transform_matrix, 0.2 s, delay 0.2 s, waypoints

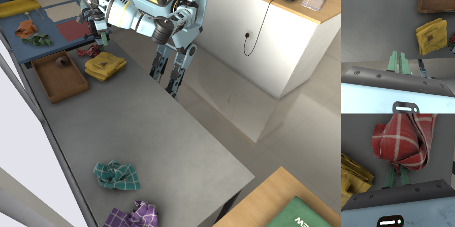R 369 -271 13, 1 -1 -100, -30 -95 0, 13. L 540 141 351, 0 0 -100, -42 -91 0, 8. Base. Camera 1006 1057 954, -46 -46 -76, -71 71 0
right matrix: 0.953 -0.304 0.006 0.369 -0.304 -0.953 -0.005 -0.271 0.007 0.003 -1.000 0.013; gripper: 0.013
left matrix: 0.907 -0.422 -0.002 0.540 -0.422 -0.907 -0.002 0.141 -0.001 0.003 -1.000 0.351; gripper: 0.008
base: 0.000 0.000 0.000

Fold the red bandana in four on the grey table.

right matrix: 0.952 -0.305 0.001 0.369 -0.305 -0.952 0.000 -0.271 0.001 0.000 -1.000 0.012; gripper: 0.010
left matrix: 0.905 -0.425 -0.003 0.540 -0.425 -0.905 0.002 0.141 -0.004 -0.001 -1.000 0.351; gripper: 0.009
